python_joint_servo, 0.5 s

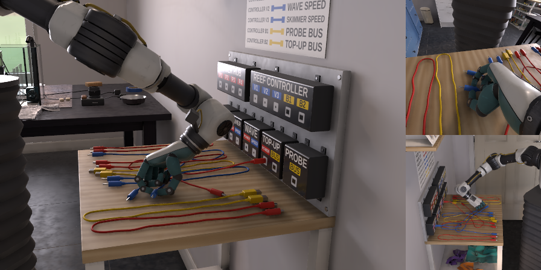R joints -23 68 80 102 -99 -100, 109 -525 2, -48 -4 -87, -8 100 0, 1, tips 17 34 107, 21 56 107, 7 44 69, -10 40 61, -21 39 55. Torso joints 402. Base. Camera -626 -949 373, 89 38 -26, 39 -92 1
arm.servo_j([-0.402, 1.194, 1.396, 1.777, -1.725, -1.744])
arm.gripper.move(0.001)
arm.move_thumb(0.017, 0.034, 0.107)
arm.move_index(0.021, 0.056, 0.107)
arm.move_middle(0.007, 0.044, 0.069)
arm.move_ring(-0.010, 0.040, 0.061)
arm.move_little(-0.021, 0.039, 0.055)
torso.move(0.402)
base.move(0.000, 0.000, 0.000)

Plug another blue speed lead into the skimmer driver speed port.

arm.servo_j([-0.553, 1.414, 1.476, 2.015, -1.603, -1.742])
arm.gripper.move(0.000)
arm.move_thumb(0.019, 0.041, 0.102)
arm.move_index(0.020, 0.050, 0.104)
arm.move_middle(0.007, 0.044, 0.063)
arm.move_ring(-0.010, 0.041, 0.057)
arm.move_little(-0.021, 0.040, 0.052)
